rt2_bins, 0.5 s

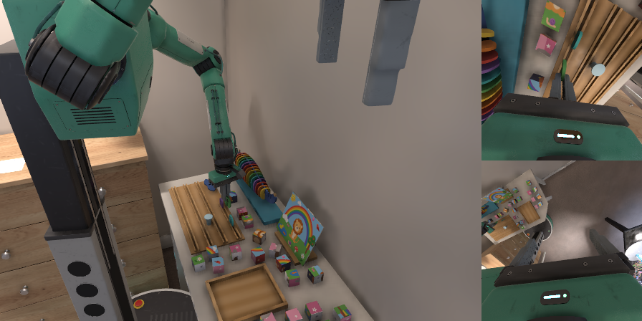R 420 -551 800, 0 0 -100, 0 -100 0, 110. L 334 214 90, 0 0 -100, -89 -46 0, 5. Base. Camera 292 -847 889, 8 85 -52, 99 -11 -2

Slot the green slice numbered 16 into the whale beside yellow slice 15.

0 128 128 128 128 128 128 0 148 127 161 128 128 197 255 128 128 128
